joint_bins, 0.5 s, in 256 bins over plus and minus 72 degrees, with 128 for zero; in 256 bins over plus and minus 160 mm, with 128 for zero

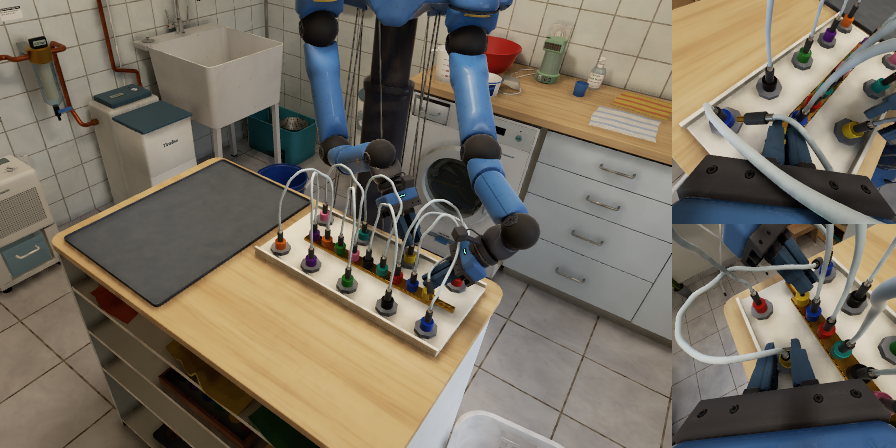R joints -31 25 98 9 -79 169, 596 140 88, 50 49 -71, 70 -72 0, 21. L joints 12 54 41 45 -97 92, 721 189 74, 8 -70 -71, -99 -14 2, 8. Torso joints 626. Base. Camera 1554 90 820, -79 -12 -60, -18 98 5

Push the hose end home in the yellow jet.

130 128 147 135 108 118 93 128 129 127 128 128 127 24 128 128 128 128
